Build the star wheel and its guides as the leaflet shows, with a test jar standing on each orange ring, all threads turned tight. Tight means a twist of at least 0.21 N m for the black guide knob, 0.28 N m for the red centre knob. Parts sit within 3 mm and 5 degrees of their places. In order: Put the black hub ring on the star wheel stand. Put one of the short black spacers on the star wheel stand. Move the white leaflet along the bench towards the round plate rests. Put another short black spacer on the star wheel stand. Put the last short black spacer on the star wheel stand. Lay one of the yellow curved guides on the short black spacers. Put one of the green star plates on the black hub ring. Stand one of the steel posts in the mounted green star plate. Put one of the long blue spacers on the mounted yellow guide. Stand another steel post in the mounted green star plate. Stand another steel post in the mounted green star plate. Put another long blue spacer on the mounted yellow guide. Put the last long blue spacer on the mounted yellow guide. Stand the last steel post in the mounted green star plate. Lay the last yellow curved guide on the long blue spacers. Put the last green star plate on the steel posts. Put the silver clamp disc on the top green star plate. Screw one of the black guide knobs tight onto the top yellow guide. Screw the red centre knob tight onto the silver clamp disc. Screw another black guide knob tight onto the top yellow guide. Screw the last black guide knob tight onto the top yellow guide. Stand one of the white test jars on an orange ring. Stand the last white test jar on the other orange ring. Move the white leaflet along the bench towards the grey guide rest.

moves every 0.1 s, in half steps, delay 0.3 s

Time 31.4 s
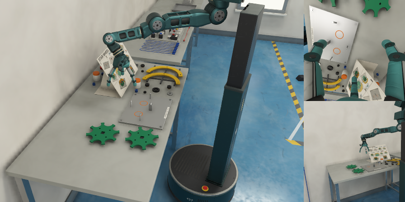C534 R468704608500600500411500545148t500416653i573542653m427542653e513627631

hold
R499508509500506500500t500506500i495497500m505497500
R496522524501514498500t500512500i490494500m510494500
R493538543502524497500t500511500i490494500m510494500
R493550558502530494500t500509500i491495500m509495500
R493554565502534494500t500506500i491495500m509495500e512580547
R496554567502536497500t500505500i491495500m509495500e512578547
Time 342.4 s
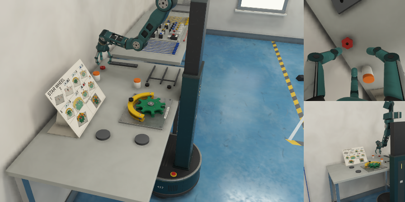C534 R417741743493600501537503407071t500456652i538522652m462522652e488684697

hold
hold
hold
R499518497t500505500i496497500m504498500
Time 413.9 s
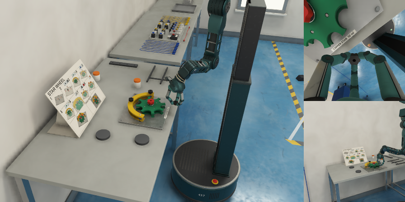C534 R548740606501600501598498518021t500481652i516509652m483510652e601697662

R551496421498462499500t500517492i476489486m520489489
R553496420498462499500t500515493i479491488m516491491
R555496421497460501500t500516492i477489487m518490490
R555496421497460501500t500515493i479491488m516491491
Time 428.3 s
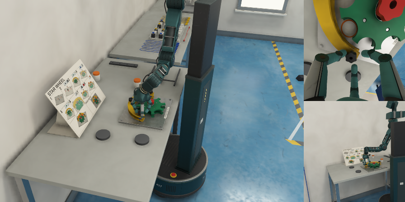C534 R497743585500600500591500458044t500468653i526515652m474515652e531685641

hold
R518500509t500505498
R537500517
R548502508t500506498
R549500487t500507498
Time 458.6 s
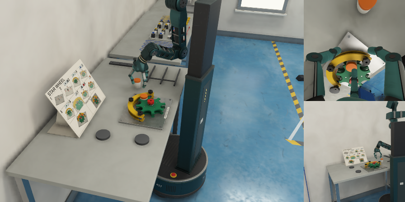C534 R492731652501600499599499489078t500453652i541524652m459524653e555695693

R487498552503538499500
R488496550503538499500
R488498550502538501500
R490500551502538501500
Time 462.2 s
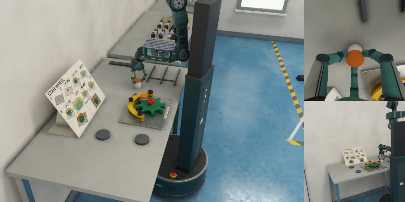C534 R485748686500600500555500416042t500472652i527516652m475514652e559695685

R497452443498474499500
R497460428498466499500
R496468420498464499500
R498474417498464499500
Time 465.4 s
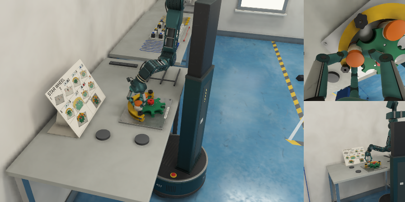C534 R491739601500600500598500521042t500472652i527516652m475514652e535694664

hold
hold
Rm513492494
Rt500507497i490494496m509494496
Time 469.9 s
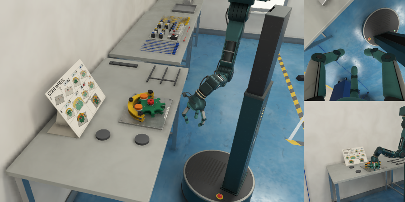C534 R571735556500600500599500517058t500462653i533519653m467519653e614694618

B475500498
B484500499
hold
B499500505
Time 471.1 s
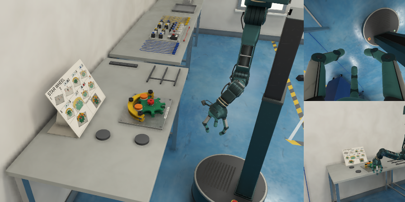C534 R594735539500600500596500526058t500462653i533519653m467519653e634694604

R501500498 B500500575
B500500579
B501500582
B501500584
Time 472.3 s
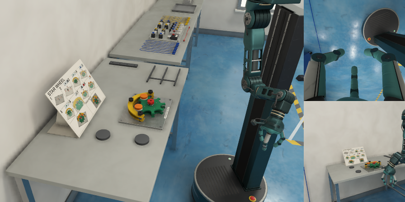C534 R655735515500600500558500581058t500462653i533519653m467519653e645694590

B501500554
B501500546
R498500499 B500500538
R497500501500502500500 B500500529
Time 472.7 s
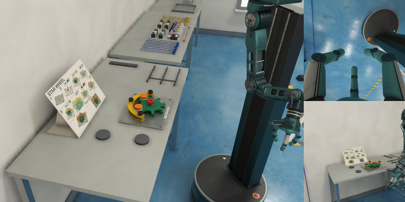C534 R674735516500600500542500591058t500462653i533519653m467519653e650694588

B500500520
R500500500 B500500510
R498500499 B502500503
B508500500
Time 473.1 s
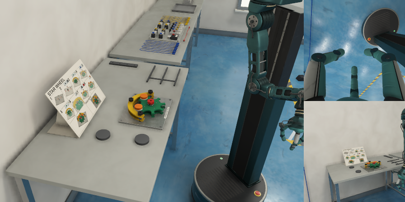C534 R684735518500600500533500595058t500462653i533519653m467519653e653694587

B517500500
B526500500
B534500501
B541500502
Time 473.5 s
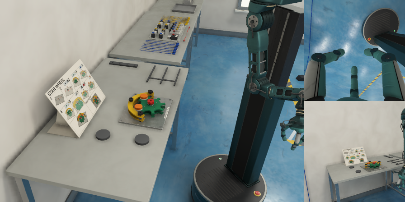C534 R684735517500600500532500595058t500462653i533519653m467519653e653694586

B548500503
B554500503
B560500503
B565500503
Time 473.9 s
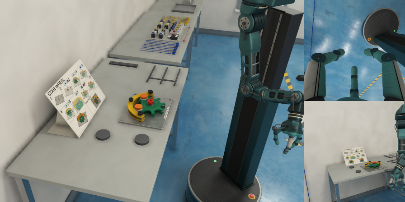C534 R671735509500600500531500595058t500462653i533519653m467519653e641694580

B568500504
B571500504
B572501504
B573500503
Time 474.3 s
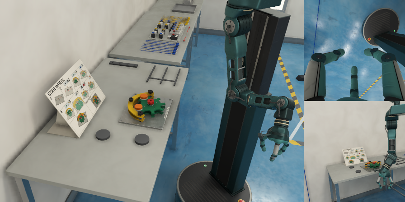C534 R650735497500600500531500595058t500462653i533519653m467519653e620694567

B573500502
B572500502
B569500504
B565500503
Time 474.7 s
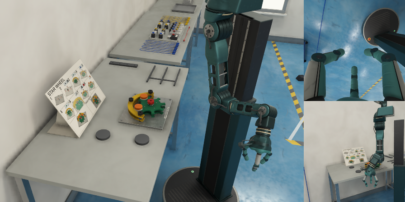C534 R624735481500600500530500595058t500462653i533519653m467519653e595694551

B561500503
B556500503
B550500502
B543500502
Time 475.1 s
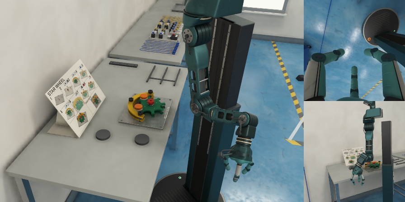C534 R601735466500600500529500596058t500462653i533519653m467519653e570694535

B536500502
B528500501
B519500501
B510500500
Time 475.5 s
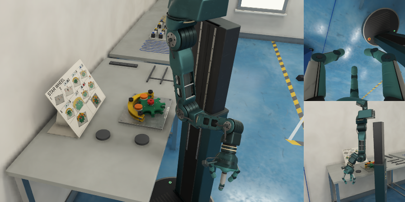C534 R584735455500600500528500596058t500462653i533519653m467519653e552694524

hold
hold
hold
hold
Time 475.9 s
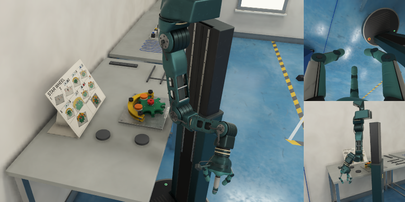C534 R578735451500600500528500596058t500462653i533519653m467519653e545694519

hold
R486502500498508499500t500503500i497498500m503498500
R472502503498518496500t500503499i497498499m503498499
R461502505496528495500t500507498i491495497m509495497
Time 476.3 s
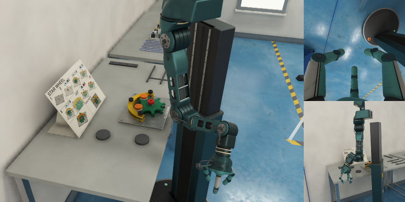C534 R579735452500600500528500596058t500462653i533519653m467519653e545694519

R452504507494534494500t500502499i498499499m502499499
R448504506493538493500t500505499i493496498m507496498
R445504507494538494500t500499501i502501501m498501501
R445504507493538496500t500502500i497498500m503498500
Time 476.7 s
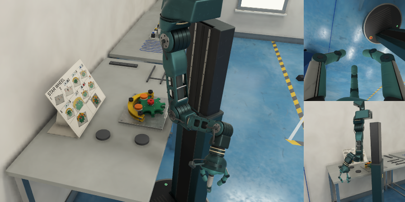C534 R573735452503600498542501591047t500467651i527516651m473516651e543695521

R446504505493538496500t500498502i504502502m496502502
R447504508492538494500t500498501
R447502508493538493500
R446504509493538493500
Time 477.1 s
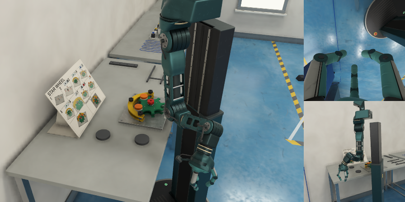C534 R561736453506599491565503576043t500469652i525515651m475515651e538696526

R446504509492538494500
R446504509493538496500
R448502509493538496500
R448502509492538494500
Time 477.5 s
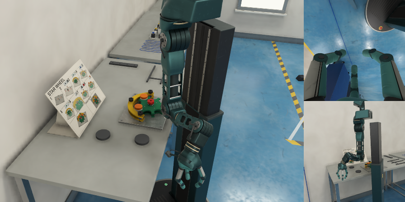C534 R550737454508598484584502554049t500467653i528516653m472516653e535696531

R447502510492538494500
R447502510492538494500
R447500510492538494500
R449502512492538494500
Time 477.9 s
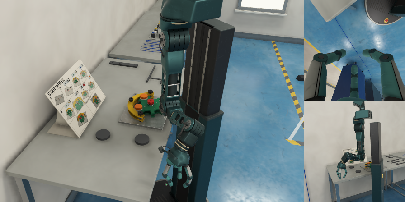C534 R539737456507597476596501529050t500467653i529516653m471516653e532697536

R452500511491536496500
R452500511491536496500
R452500511489538495500
R452500514489538495500
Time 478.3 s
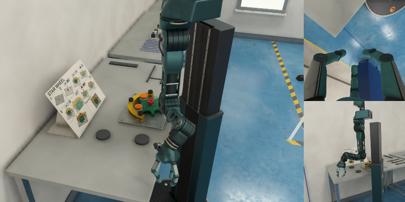C534 R528737458503595469600497502050t500466653i529516653m471516653e532696540

R452500514489538495500
R453500512491538496500
R453500512489538495500
R455500513489536495500
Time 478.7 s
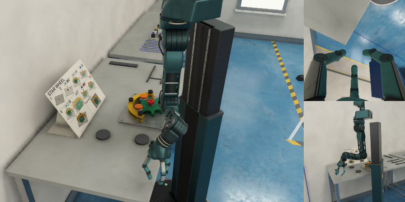C534 R518737461497592461597492475050t500466653i529516653m471516653e532696543

R457498514488536497500
R457498514488538497500
R457498514488538497500
R457498514488538497500
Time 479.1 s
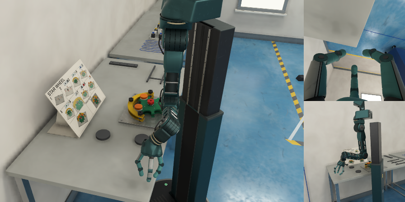C534 R508737463490589455586486451050t500466653i529516653m471516653e533696545

R458498515488536497500
R458498515488536497500
R458496515488536497500
R459496514487538498500
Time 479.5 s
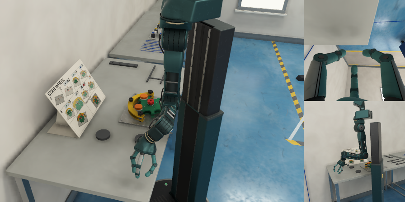C534 R498736466479585451569478431050t500466653i529516653m471516653e534696546

R462496513487536498500
R477498509493522500500
hold
R500500500500500500500
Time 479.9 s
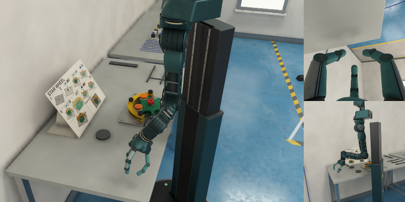C534 R489736469468581451548469418050t500466653i529516653m471516653e536696545

R500500500
hold
hold
hold
R484498506496516499500
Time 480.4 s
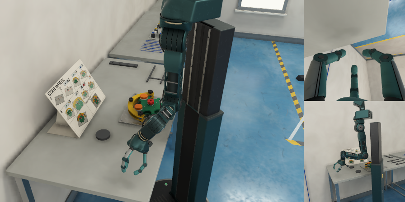C534 R487735470465580451543467416050t500466653i529516653m471516653e536696545

R468496512488530499500
R460494517484536499500
R460494517484536499500
R462494518487538498500
R463494516487536498500
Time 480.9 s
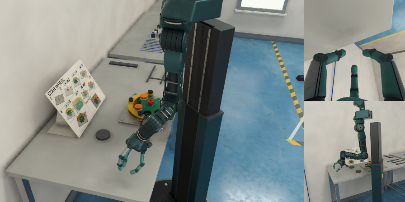C534 R483735472458577452531462413050t500466653i529516653m471516653e536696544

R463494516486536500500
R463494516486536500500
R463492516484536502500
R462492518483536501500
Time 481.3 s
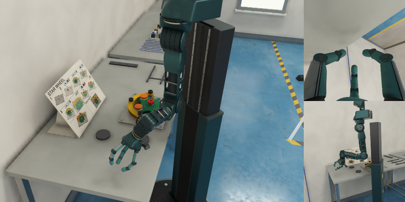C534 R474733475447573456507453412050t500466653i529516653m471516653e536696543

R462492518483536501500
R464490517486536500500
R464490517486536500500
R463490519484536502500
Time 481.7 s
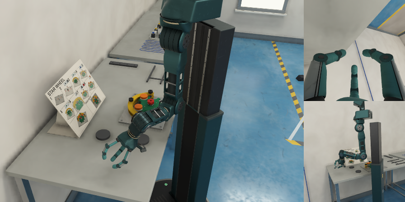C534 R466732479436568464485443419050t500466653i529516653m471516653e536696540

R463490519484538502500
R465490520486536503500
R465488520486536503500
R463488519483536503500
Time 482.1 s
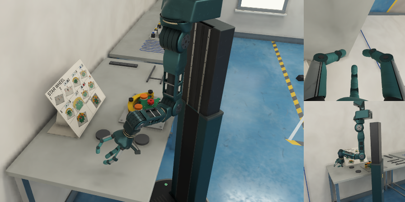C534 R458730483427564474466434433050t500466653i529516653m471516653e534696537

R463488519483536503500
R465486520483536503500
R467486521486536503500
R464486522486536503500
